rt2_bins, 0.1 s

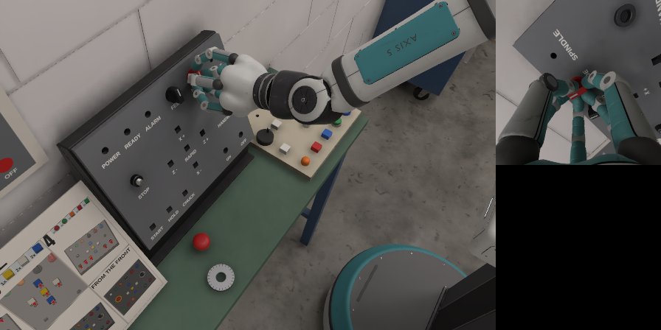R 715 254 299, 93 -1 -37, 1 100 0, 9, tips 0 -13 144, 19 -6 146, 7 10 144, -7 10 144, -20 -6 147. Base. Camera 341 665 831, 30 -47 -83, -82 -58 4

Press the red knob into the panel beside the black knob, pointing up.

0 128 128 128 128 128 128 248 128 119 132 147 125 139 131 135 132 124 136 133 108 124 140 128 128 128
